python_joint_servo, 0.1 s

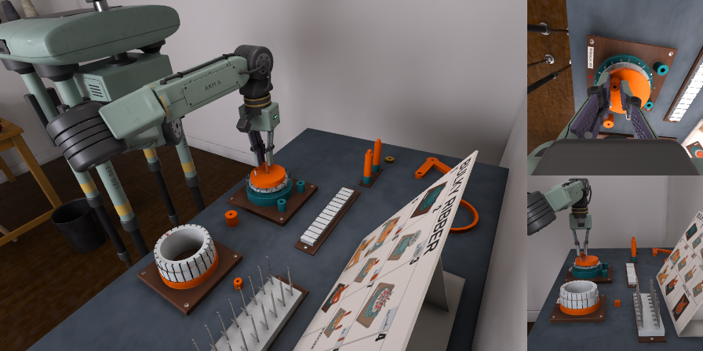R joints 55 110 -67 131 120 -93 -16, 528 94 104, 0 0 -100, 99 13 0, 14. Torso joints 579. Base. Camera 983 -438 516, -55 62 -55, 79 60 -11
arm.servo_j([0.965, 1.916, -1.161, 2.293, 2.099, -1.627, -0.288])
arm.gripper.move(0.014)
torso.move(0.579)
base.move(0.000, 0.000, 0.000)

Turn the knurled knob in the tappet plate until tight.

arm.servo_j([0.975, 1.929, -1.169, 2.299, 2.102, -1.610, 0.234])
arm.gripper.move(0.007)
torso.move(0.580)
